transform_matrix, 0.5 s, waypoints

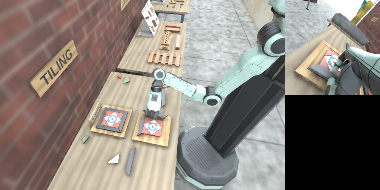R 486 -219 46, 0 0 -100, 70 72 0, 9, tips 22 35 130, 24 72 131, 8 54 76, -13 52 68. Base. Camera 860 267 894, -34 -59 -74, -87 50 0
matrix: -0.717 0.697 0.003 0.486 0.697 0.717 0.001 -0.219 -0.002 0.003 -1.000 0.046; gripper: 0.009; thumb: 0.022 0.035 0.130; index: 0.024 0.072 0.131; middle: 0.008 0.054 0.076; ring: -0.013 0.052 0.068
base: 0.000 0.000 0.000

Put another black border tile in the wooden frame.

matrix: -0.723 0.691 0.002 0.488 0.691 0.723 0.001 -0.219 -0.001 0.002 -1.000 0.033; gripper: 0.000; thumb: 0.023 0.047 0.124; index: 0.026 0.060 0.125
